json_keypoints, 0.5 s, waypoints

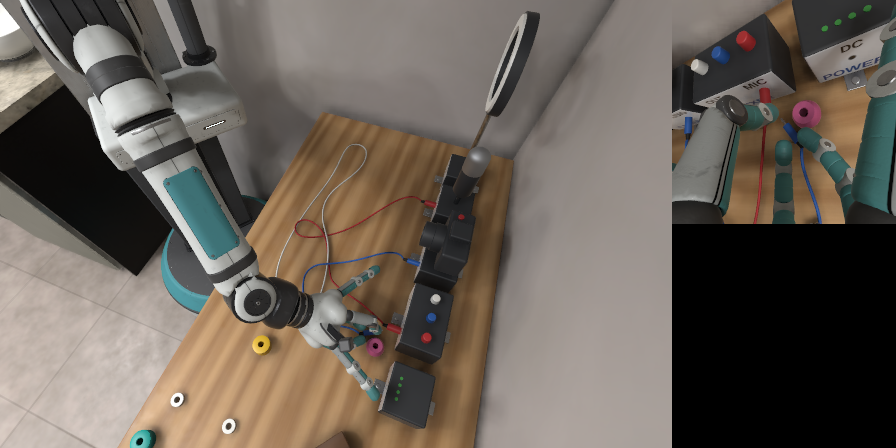R 753 195 64, 43 62 -66, -38 -53 -76, 28, tips 0 -22 147, 111 -36 130, 13 18 146, -13 18 147, -113 -36 129. Camera 868 65 719, -46 27 -85, 51 86 -1
{"arm": {"points": [700.7, 120.8, 143.1, 761.8, 207.9, 82.7, 743.5, 182.0, 46.2], "thumb": [0.0, -22.1, 146.9], "index": [111.5, -36.1, 130.5], "middle": [12.6, 18.1, 146.5], "ring": [-13.4, 17.9, 146.8], "little": [-113.2, -36.4, 128.7]}}

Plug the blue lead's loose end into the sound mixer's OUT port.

{"arm": {"points": [700.9, 119.9, 130.3, 761.7, 206.6, 68.9, 743.5, 180.8, 33.1], "index": [113.0, -36.9, 128.8], "middle": [12.5, 18.3, 146.9], "ring": [-13.3, 17.9, 146.9], "little": [-112.9, -36.4, 129.1]}}
